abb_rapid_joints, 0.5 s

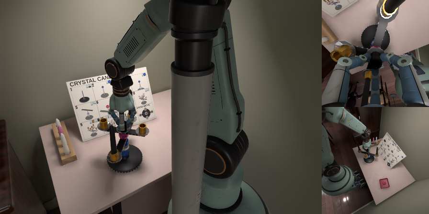R joints -7 8 125 -2 39 167, 360 47 216, 1 0 -100, -93 -37 -1, 25, tips 0 -20 146, 18 10 146, -19 10 146. Torso joints 273. Base. Camera -165 403 769, 54 -59 -59, -70 -71 7
MoveAbsJ [-7.5,7.5,124.8,-2.0,39.2,167.4], vmax, fine, tool0;
g_MoveTo 25.5;
Set_thumb [0.0,-20.3,146.0];
Set_index [17.6,10.4,146.1];
Set_middle [-18.7,10.3,145.7];
Set_torso [273.4];
Set_base [0.0,0.0,0.0];

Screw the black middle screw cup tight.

MoveAbsJ [-7.4,7.5,124.8,-1.9,39.1,158.0], vmax, fine, tool0;
g_MoveTo 33.0;
Set_thumb [0.0,-25.1,146.1];
Set_index [21.3,12.9,146.5];
Set_middle [-22.4,12.7,145.9];
